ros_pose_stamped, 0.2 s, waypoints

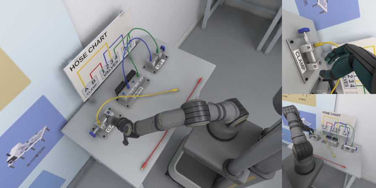R 536 255 120, 32 -38 -87, 94 26 23, 27, tips 13 19 104, 20 59 105, 5 58 105. Base. Camera 110 510 1152, 33 -38 -86, -82 -56 -7
pose: {position: {x: 0.5363, y: 0.2548, z: 0.1196}, orientation: {x: 0.605, y: 0.754, z: -0.048, w: 0.250}}
gripper: {position: 0.0266}
thumb: {thumb_x: 0.0126, thumb_y: 0.0195, thumb_z: 0.1044}
index: {index_x: 0.0196, index_y: 0.0589, index_z: 0.1055}
middle: {middle_x: 0.0055, middle_y: 0.0584, middle_z: 0.1052}
base: {forward: 0.0000, left: 0.0000, turn_left: 0.000}

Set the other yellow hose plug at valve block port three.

pose: {position: {x: 0.5025, y: 0.1912, z: 0.1231}, orientation: {x: 0.682, y: 0.686, z: -0.003, w: 0.253}}
gripper: {position: 0.0265}
thumb: {thumb_x: 0.0126, thumb_y: 0.0196, thumb_z: 0.1044}
index: {index_x: 0.0196, index_y: 0.0588, index_z: 0.1055}
base: {forward: 0.0001, left: 0.0000, turn_left: 0.000}
